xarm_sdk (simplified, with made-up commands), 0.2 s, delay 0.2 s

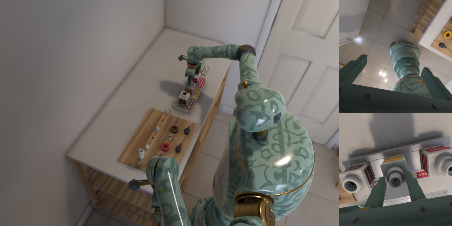R 320 -650 129, 1 1 -100, -25 -97 -1, 39. L 350 218 408, 0 0 -100, 0 -100 0, 110. Base. Camera 300 562 1292, 7 -63 -77, -99 -15 3
right.set_servo_cartesian([320.2, -650.0, 129.3, -179.5, -0.3, -14.4])
right.set_gripper_position(305)
left.set_servo_cartesian([350.0, 217.9, 408.4, 180.0, 0.1, 0.0])
left.set_gripper_position(850)
base.move(0.0, 0.0, 0.0)

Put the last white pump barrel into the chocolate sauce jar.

right.set_servo_cartesian([327.4, -638.7, 164.4, -179.4, -0.3, -14.4])
left.set_servo_cartesian([350.1, 218.2, 408.3, 180.0, 0.1, 0.0])
base.move(0.0, -0.1, 0.0)
